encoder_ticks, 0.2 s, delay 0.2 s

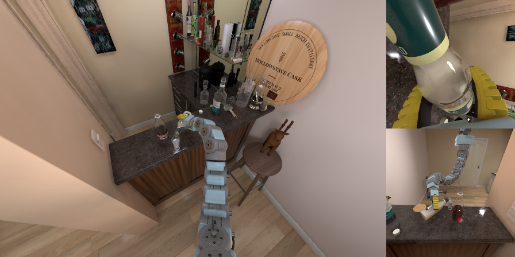R joints 28 15 6 19 48 -25 -139, 843 -265 1155, 84 19 -52, 45 29 84, 58. Torso joints 492. Base. Head -29 49. Camera 288 -38 1759, 58 -32 -75, -48 -88 0
2361,2221,2116,2262,2588,1765,471,58,492,0,0,2048,1719,2601

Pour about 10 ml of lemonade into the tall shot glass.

2360,2221,2116,2263,2588,1766,468,48,492,0,0,2048,1718,2599
